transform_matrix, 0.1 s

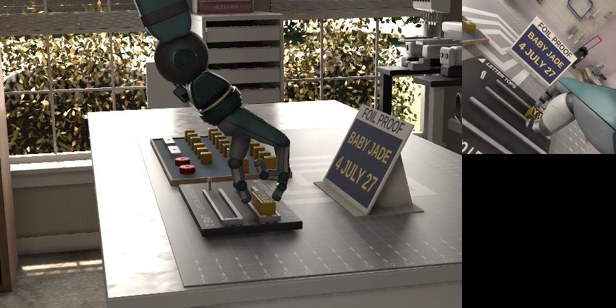R 72 -608 43, 0 0 -100, -1 -100 0, 17, tips 15 24 124, 15 70 125, 6 43 71. Base. Camera -1003 -364 348, 96 -18 -22, -19 -98 -2
matrix: 1.000 -0.012 0.005 0.072 -0.012 -1.000 -0.001 -0.608 0.005 0.001 -1.000 0.043; gripper: 0.017; thumb: 0.015 0.024 0.124; index: 0.015 0.070 0.125; middle: 0.006 0.043 0.071
base: 0.000 0.000 0.000

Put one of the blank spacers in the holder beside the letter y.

matrix: 1.000 -0.011 0.005 0.073 -0.011 -1.000 -0.001 -0.605 0.005 0.001 -1.000 0.059; gripper: 0.018; middle: 0.006 0.043 0.074
